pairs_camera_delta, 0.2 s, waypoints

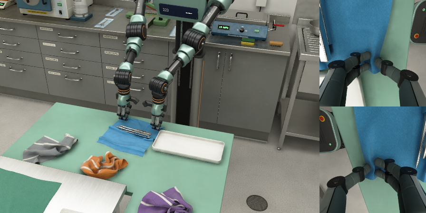R -180 54 1772, -1 84 55, -42 49 -76, 6, tips 0 -12 145, 12 11 146, -12 12 146. L -7 99 1705, -1 84 55, 42 -50 76, 7, tips 0 12 145, 12 -11 146, -12 -12 146. Base. Camera 1884, 1 -84 -55

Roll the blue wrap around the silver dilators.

R: position x=-1 y=+4 z=+1 rotation rx=+0.1 ry=+0.1 rz=+0.0 grip=-6 thumb thumb_x=+0 thumb_y=+5 thumb_z=+0 index index_x=+0 index_y=-4 index_z=+0 middle middle_x=+0 middle_y=-4 middle_z=+0 | L: position x=+0 y=+4 z=+0 grip=-7 thumb thumb_x=+0 thumb_y=-4 thumb_z=+0 index index_x=+0 index_y=+4 index_z=+0 middle middle_x=+0 middle_y=+4 middle_z=+0 | base forward=+0 left=+0 turn_left=+0.0
